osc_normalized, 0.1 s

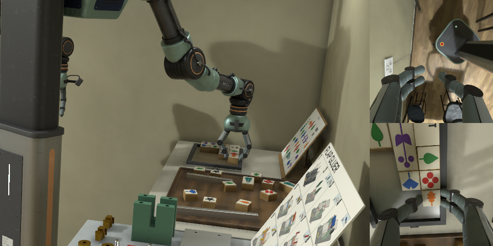R 526 -320 34, 0 0 -100, 46 -89 0, 31, tips 0 -24 145, 12 24 146, -12 24 146. L 221 230 118, 0 0 -100, -82 -58 0, 25, tips 0 22 145, 12 -21 146, -12 -21 146. Base. Camera -1197 -1247 560, 81 54 -21, 57 -82 9

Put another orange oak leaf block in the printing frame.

[0.000, -0.001, -0.004, 0.000, 0.000, 0.000, 0.74, 0.000, -0.026, 0.009, 0.000, 0.027, 0.006, 0.000, 0.021, 0.009, 0.000, 0.000, 0.000, 0.000, 0.000, 0.000, 0.59, 0.000, 0.000, 0.000, 0.000, 0.000, 0.000, 0.000, 0.000, 0.000, 0.000, 0.000, 0.000]
